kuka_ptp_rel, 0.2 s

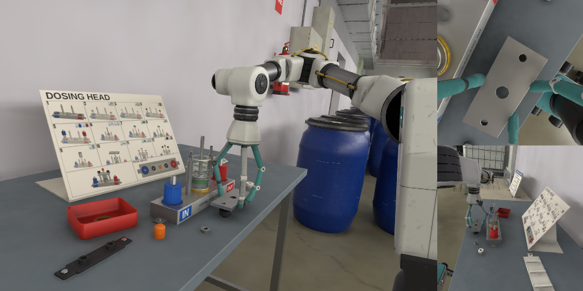R joints 119 36 -109 118 -77 77 76, 409 -60 37, 0 0 -100, -100 -2 0, 59, tips 0 -44 199, 25 20 198, -26 20 198. Torso joints 257. Base. Camera 113 584 308, 48 -85 -19, -86 -51 9

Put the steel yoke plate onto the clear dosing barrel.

PTP_REL {A1 3.31, A2 0.21, A3 2.59, A4 -2.12, A5 4.63, A6 3.69, A7 -2.15}
GRIP(44.7)
SET_index({index_x 0.1, index_y -1.1, index_z 0.1})
SET_middle({middle_x -0.7, middle_y -1.0, middle_z 0.1})
